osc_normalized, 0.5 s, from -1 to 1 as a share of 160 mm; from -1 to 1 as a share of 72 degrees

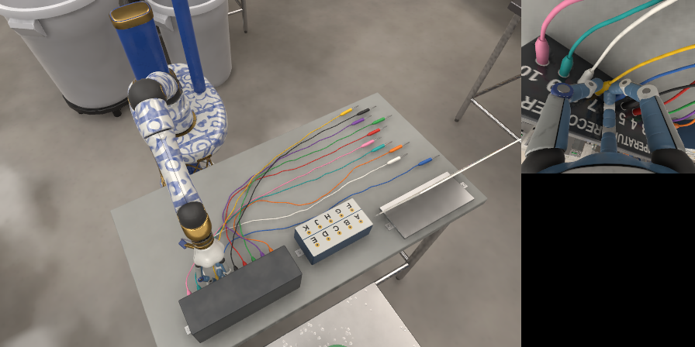R 691 -103 936, 39 0 -92, -11 99 -4, 5, tips 0 -17 145, 8 5 142, -3 4 143. Base. Camera 1085 -130 2007, -51 24 -83, 47 88 -4

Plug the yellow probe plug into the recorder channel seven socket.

[-0.041, -0.014, 0.004, 0.003, -0.009, -0.001, 1.00, 0.000, -0.154, 0.100, 0.133, 0.082, 0.118, -0.131, 0.101, 0.136, 0.000, 0.000, 0.000]
